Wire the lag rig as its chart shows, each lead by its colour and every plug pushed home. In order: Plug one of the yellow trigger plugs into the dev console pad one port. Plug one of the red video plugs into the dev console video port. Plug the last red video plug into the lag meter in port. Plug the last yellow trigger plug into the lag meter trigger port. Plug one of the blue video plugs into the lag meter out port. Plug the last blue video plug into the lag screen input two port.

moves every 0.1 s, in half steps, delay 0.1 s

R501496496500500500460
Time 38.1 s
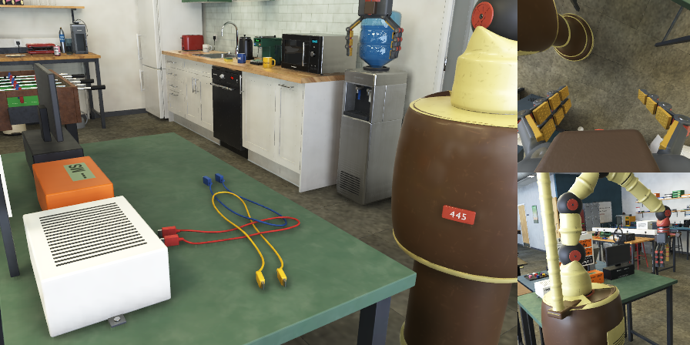C519 R585527604500600500417500556132e610398522

R491498490500498500460
R475500482500494500460
R452504463500486500500
R431510445500480500460
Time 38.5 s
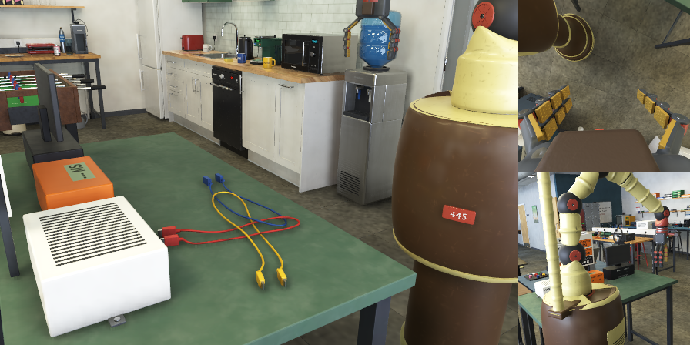C519 R581527603500600500416500554126e609398522

R415514424499476502460
R408518407499474504460
R412520398498474506460
R419524390495478507460
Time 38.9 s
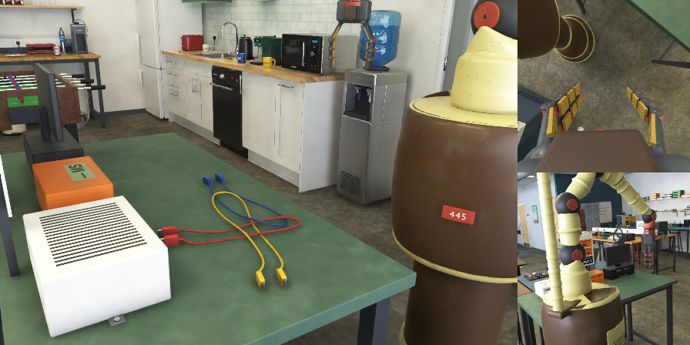C519 R563531587500600500408500539091e605397517

R425524385494480506460
R430526383491482507460
R433528380490484509460
R441530376490486509466
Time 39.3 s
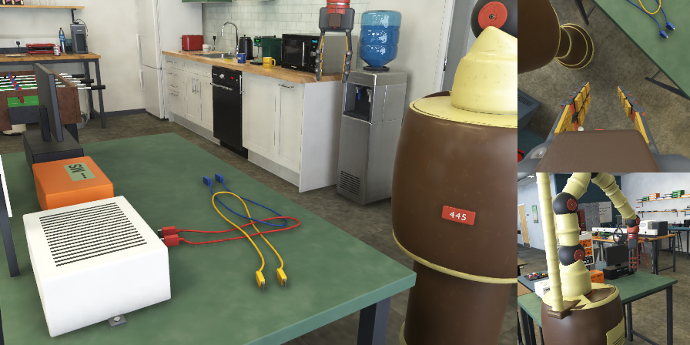C519 R548537565497600496403498526055e600397510

R445530376491484507500
R448530375489484507500
R453534372490484505500
R455534373490482505500
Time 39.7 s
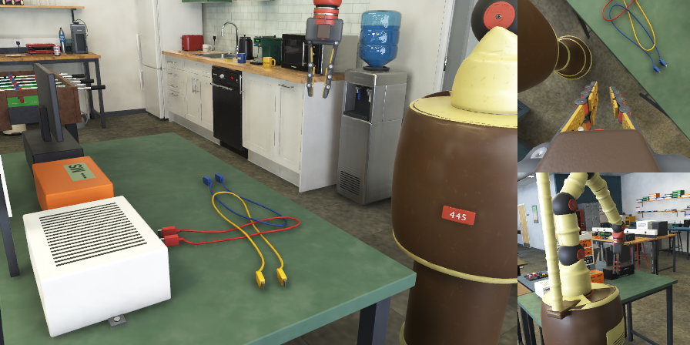C519 R536544540494599490401495515025e596398504

R459536372490482505500
R462536371488482504500
R466536371489482502500
R468536371489482502500
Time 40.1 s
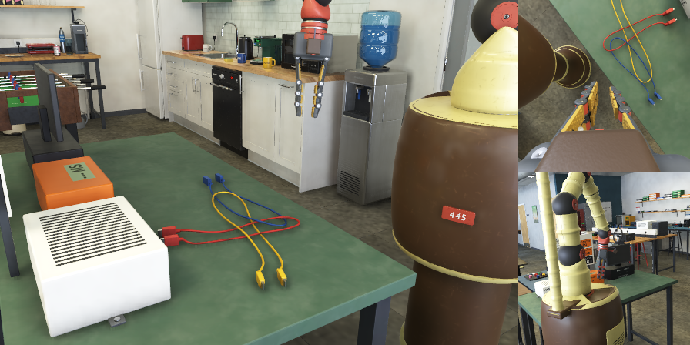C519 R527552514495598483400495503025e589400499

R470538372490484503500
R472540373491484501500
R474540371491484501500
R476542372489486500500
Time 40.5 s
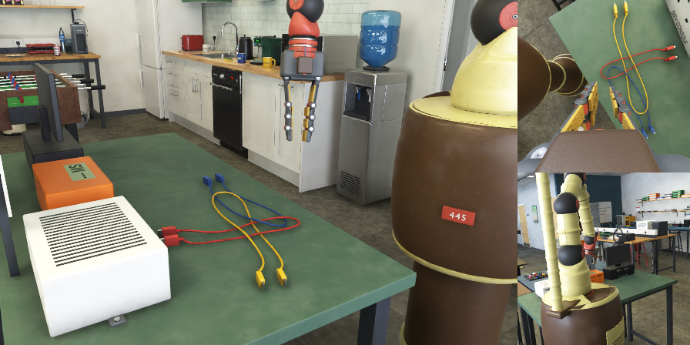C519 R519560488497598479401495491025e579405493

R478544373490488498500
R480544374490488498500
R480548374492490499500
R482550374492494497500
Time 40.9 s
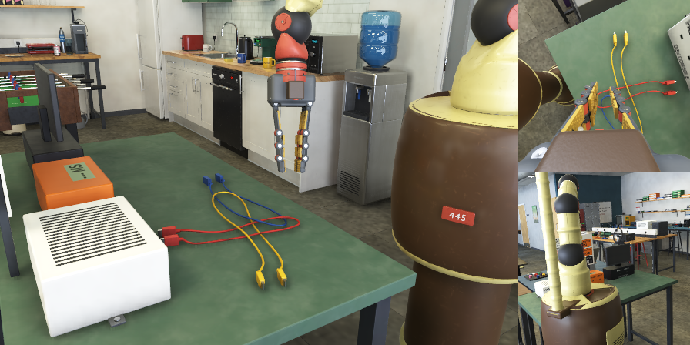C519 R514570462502597474402497482025e568412483

R485554377492496497500
R486558380492498497500
R489564390494498498500
R493568404497496497500e449566437
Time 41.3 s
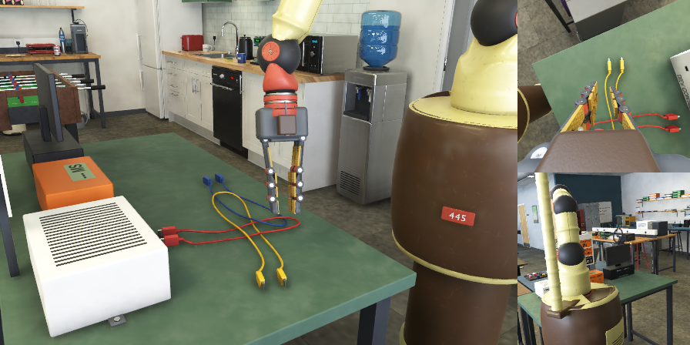C519 R510582437505596471402499479025e557423470

R495562432496496499500e456560450
R497550461e467548469
R501530485497498501500
hold
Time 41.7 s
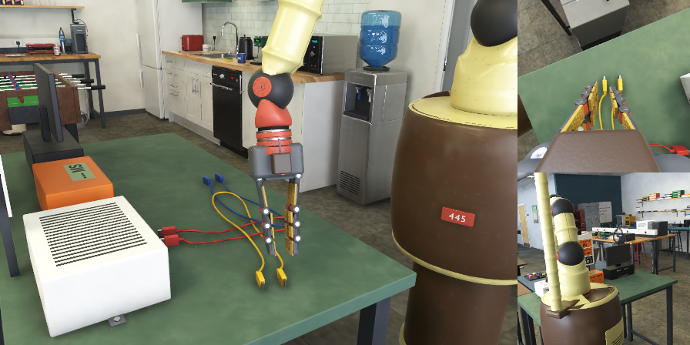C519 R509595424508595471403501477025e548434460

R501498503
hold
hold
hold
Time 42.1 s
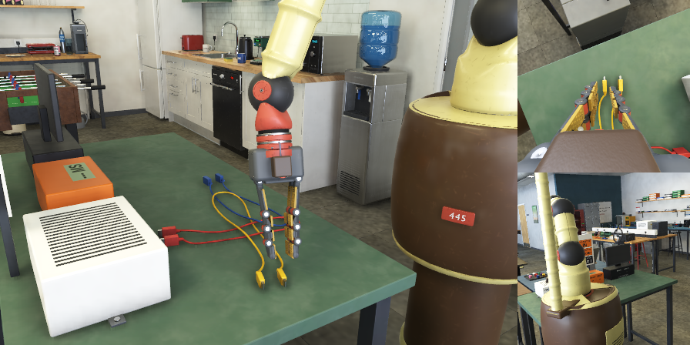C519 R509595425508595470403501476025e548435460

hold
R504494499
hold
hold
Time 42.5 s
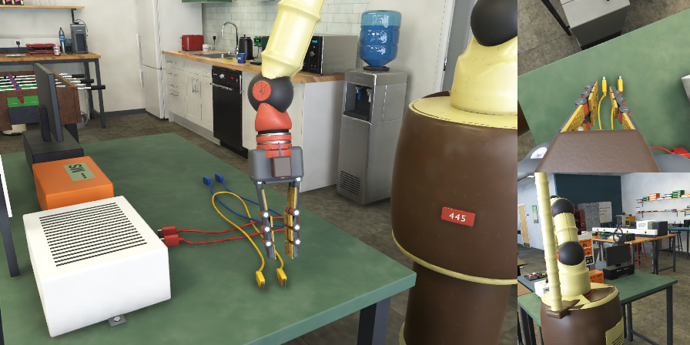C519 R509595424508595470403500476025e548435460

hold
hold
R502498501
R501502503
R500504506
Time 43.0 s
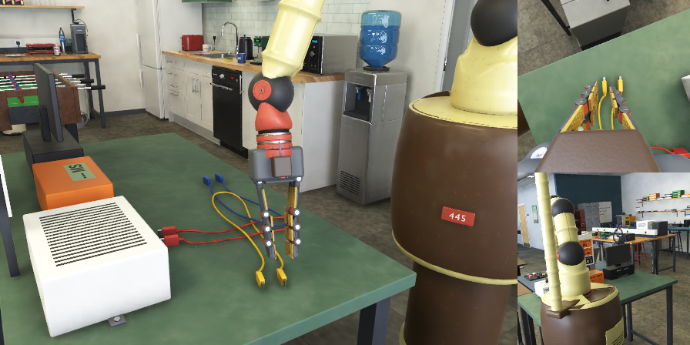C519 R509595424508595470403500476025e548435459

R499506508499502502500
R498506506
R501508503
R502508501
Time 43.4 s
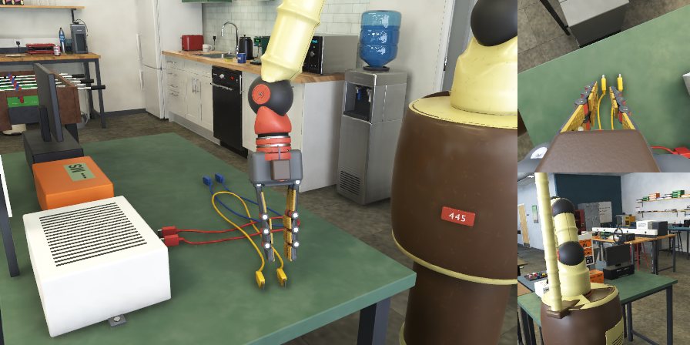C519 R508597425507595470403500477025e547437460

R504510501
R502510501
R502508501
R502508501
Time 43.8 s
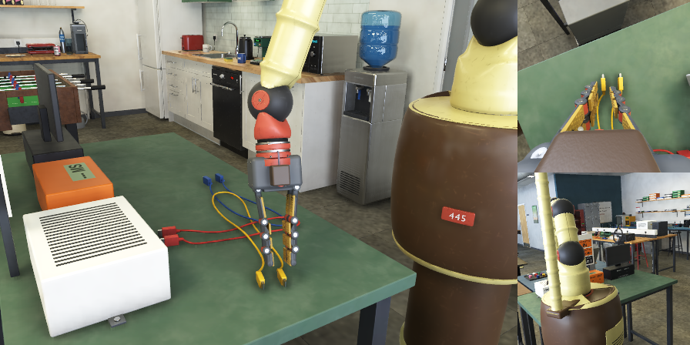C519 R508600425507595470403500477025e546439460

R504508501
R504510501
R504508501
R504508499
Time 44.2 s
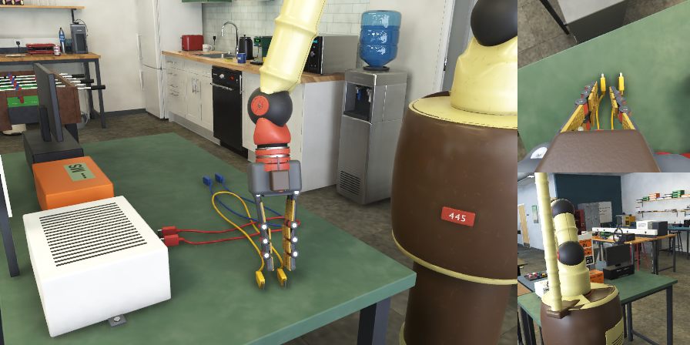C519 R508602425507595470403500477025e545441460

R503508499
R502508501
R502508501
R504508501
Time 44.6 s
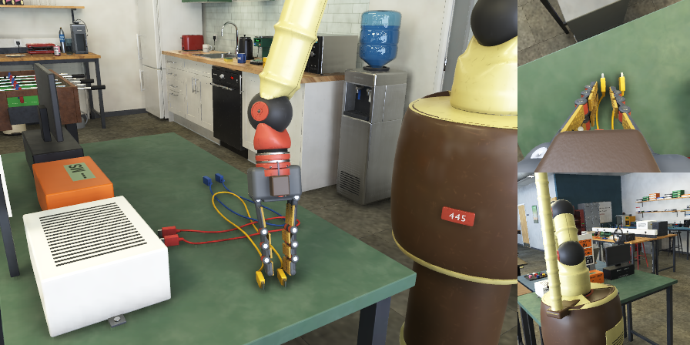C519 R508604425507595470403500477025e544443459

R504496501
hold
hold
hold
